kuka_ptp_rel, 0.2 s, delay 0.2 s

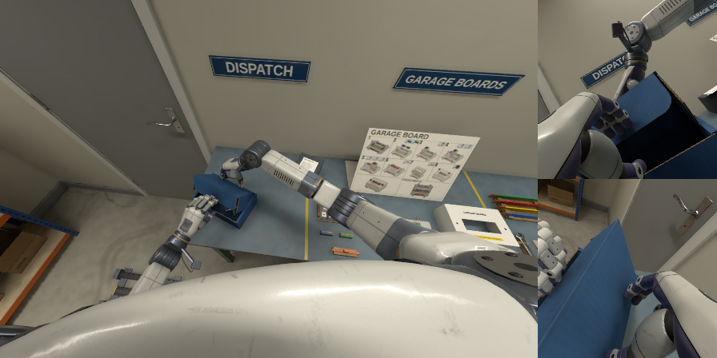R joints 38 8 -54 78 45 -60 2, 533 87 131, -15 11 -98, 65 76 -2, 71, tips 15 5 125, 23 91 126, 6 90 126, -10 41 65, -22 39 58. L joints -21 26 -12 96 -23 34 40, 430 163 122, 68 -50 -54, -43 32 -84, 45, tips 15 -17 124, 21 -78 125, 4 -77 125, -12 -77 121, -28 -79 109. Torso joints 913. Base. Head -8 57. Camera 119 -10 761, 54 -7 -84, -13 -99 0

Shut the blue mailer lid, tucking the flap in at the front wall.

R: PTP_REL {A1 -1.40, A2 -0.77, A3 -1.17, A4 1.95, A5 -2.57, A6 -0.44, A7 2.54}
R: GRIP(72.8)
R: SET_thumb({thumb_x 0.5, thumb_y -0.7, thumb_z -1.0})
R: SET_index({index_x -0.2, index_y 0.7, index_z -1.1})
L: PTP_REL {A1 0.07, A2 -0.52, A3 0.12, A4 -1.93, A5 0.10, A6 1.57, A7 -0.73}
L: GRIP(44.3)
